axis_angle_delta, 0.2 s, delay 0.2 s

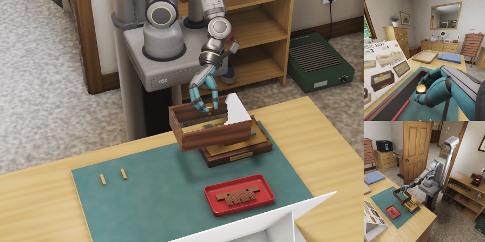R 540 -25 218, 69 8 -72, 12 -99 1, 15, tips 12 23 104, 21 52 106, 4 49 105. Base. Camera 1693 -472 1221, -73 23 -65, 33 94 -3

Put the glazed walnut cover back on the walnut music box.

position: -4.5 8.2 -2.5; rotation: 0.08 0.09 0.99 1.7; gripper: 0.0; thumb: 0.2 1.1 -0.3; index: -0.1 -0.5 -0.2; middle: 0.0 -0.6 -0.3
